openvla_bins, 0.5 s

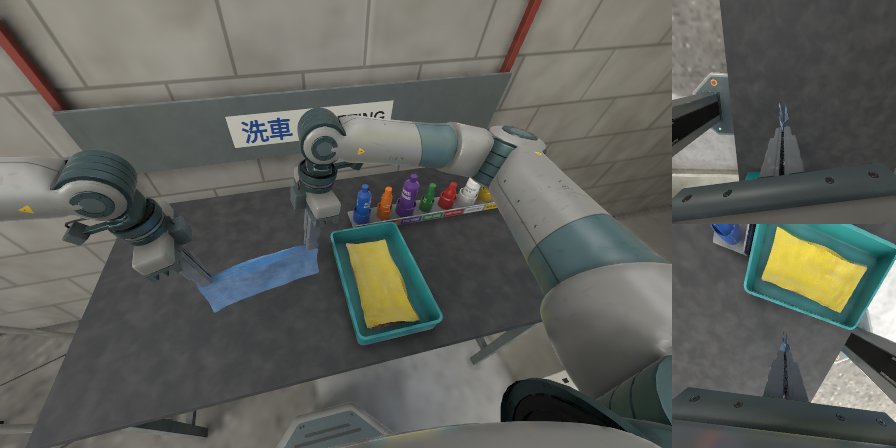R -58 42 594, -13 70 70, 40 68 -61, 3. L -272 111 531, 12 62 78, -40 -68 61, 3. Base. Head -12 48. Camera 684, 0 -67 -75

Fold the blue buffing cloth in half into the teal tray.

191 95 156 124 96 88 12 216 125 129 125 97 88 12 128 128 128 128 128
